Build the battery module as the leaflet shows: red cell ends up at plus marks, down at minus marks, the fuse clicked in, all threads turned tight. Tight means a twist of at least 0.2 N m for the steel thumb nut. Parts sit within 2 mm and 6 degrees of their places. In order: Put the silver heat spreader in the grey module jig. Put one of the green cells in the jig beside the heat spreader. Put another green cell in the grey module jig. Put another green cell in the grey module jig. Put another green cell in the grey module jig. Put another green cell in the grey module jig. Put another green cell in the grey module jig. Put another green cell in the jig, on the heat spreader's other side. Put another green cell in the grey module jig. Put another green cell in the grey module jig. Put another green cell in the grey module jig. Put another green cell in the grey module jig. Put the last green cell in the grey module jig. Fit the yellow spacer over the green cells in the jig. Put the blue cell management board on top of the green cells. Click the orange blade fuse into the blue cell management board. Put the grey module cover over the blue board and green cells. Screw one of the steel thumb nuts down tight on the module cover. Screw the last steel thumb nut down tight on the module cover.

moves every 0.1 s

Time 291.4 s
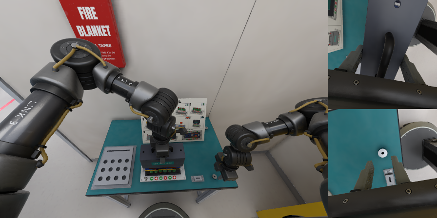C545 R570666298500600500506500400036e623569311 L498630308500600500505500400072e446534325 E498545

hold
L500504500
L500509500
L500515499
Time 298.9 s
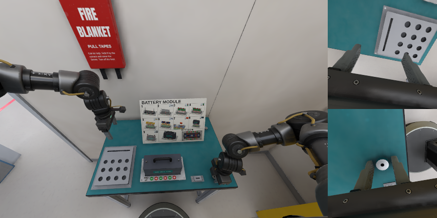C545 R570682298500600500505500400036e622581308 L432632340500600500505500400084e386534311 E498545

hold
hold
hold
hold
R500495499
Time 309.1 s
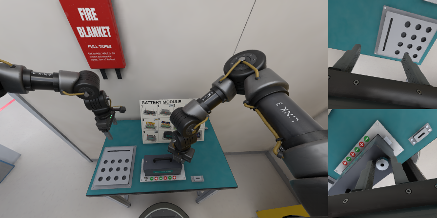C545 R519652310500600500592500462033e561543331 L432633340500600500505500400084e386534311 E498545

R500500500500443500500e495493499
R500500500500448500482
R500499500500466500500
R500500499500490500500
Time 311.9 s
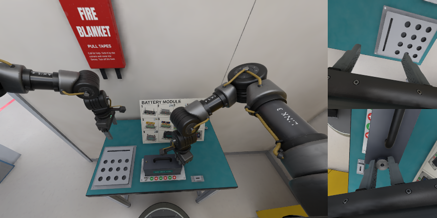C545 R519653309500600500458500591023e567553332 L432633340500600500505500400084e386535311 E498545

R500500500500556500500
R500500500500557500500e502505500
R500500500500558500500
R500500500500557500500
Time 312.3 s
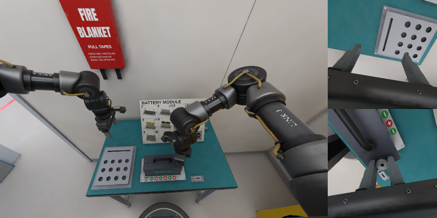C545 R519652310500600500535500594023e568555332 L432633340500600500505500400084e386535311 E498545

R500500500500557500500e501503500
R500500500500553500500
R500500500500535500500
R500500500500515500500
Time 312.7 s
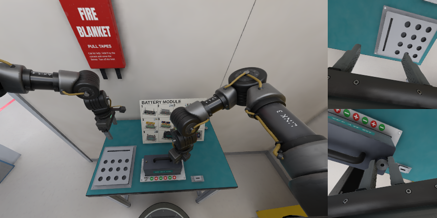C545 R519652310500600500581500558023e569556332 L432632340500600500505500400084e386534311 E498545

hold
hold
R500500500500499500510
R500500500500495500500
R500500500500478500500
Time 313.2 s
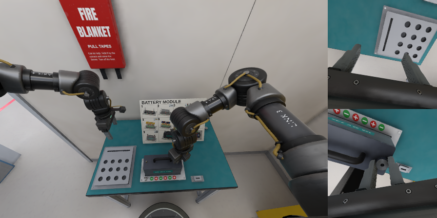C545 R519652310500600500581500559026e568556332 L432632340500600500505500400084e386534311 E498545

R500500500500459500500
R500499499500447500500e498494501
R500499499500444500500
R500500500500444500500
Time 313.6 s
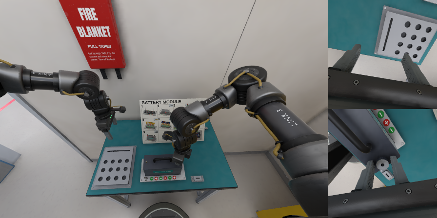C545 R519652310500600500529500596033e568554332 L432633340500600500505500400084e386534311 E498545

R500501500500443500500e497495500 Le500499500
R500500500500442500500
R500499500500443500500
R501500499500443500500
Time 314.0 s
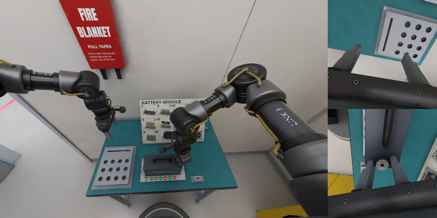C545 R519652310500600500453500588033e567553332 L432633340500600500505500400084e386534311 E498545

R501500500500443500500e498495500
R500500500500443500500
R500499500500443500500
R500500499500444500500e497494500
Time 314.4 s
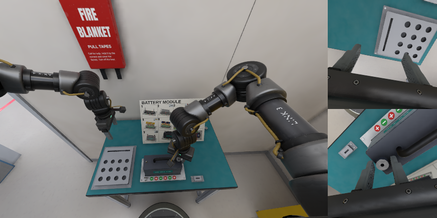C545 R519652310500600500404500529033e566551332 L432633340500600500505500400084e386534311 E498545

R500500500500443500500
R500500500500443500500
R500499500500443501500e497494499
R500500500500444501500
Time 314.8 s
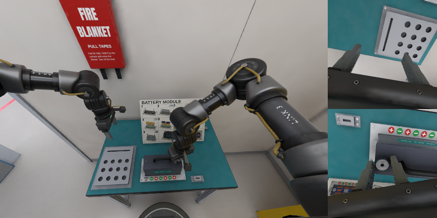C545 R519652310500600500412500453033e565548332 L432632340500600500505500400084e386534311 E498545

R500500500500444500500
R500500500500442500500
R500500500500443500500e497493500
R500500500500443500500
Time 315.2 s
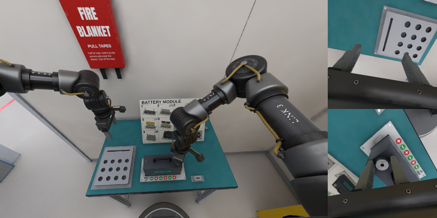C545 R519652310500600500471500404033e563547332 L432632340500600500505500400084e386534311 E498545

R500499500500443500500
R500500499500443500500
R501500500500443500500e496495499
R501500500500443500500
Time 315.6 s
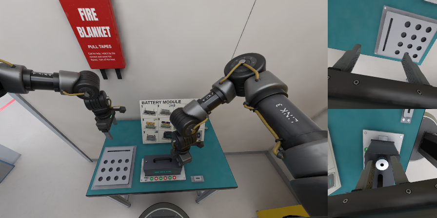C545 R519652309500600500547500412033e562545331 L432633340500600500505500400084e386534311 E498545

R500499500500443500500
R499500499500443500500e497494500
R500500500500443500500
R500500500500443500500
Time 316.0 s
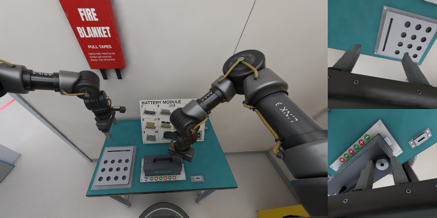C545 R519653309500600500596500471033e560543331 L432633340500600500505500400084e386534311 E498545

R500500500500447500482
R500500500500466500500e496494499
R501500500500491500500
R500499500500520500500
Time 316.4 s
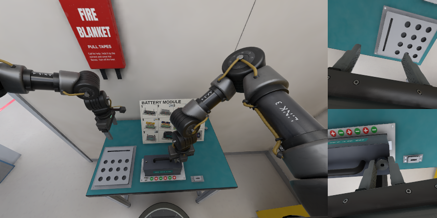C545 R519652310500600500598500519023e559541331 L432633340500600500505500400084e386534311 E498545

R500500500500541500500
R500500500500553500500
R500500500500556500500
R500500500500557500500e504504501
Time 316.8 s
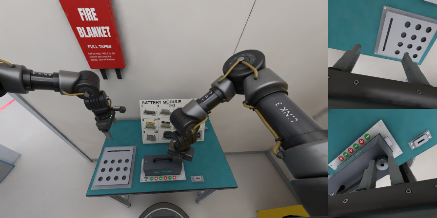C545 R519652310500600500590500456023e561543331 L432633340500600500505500400084e386534311 E498545

R500500500500557500500
R500500500500557500500
R500499500500556500500
R500499500500557500500e502504500
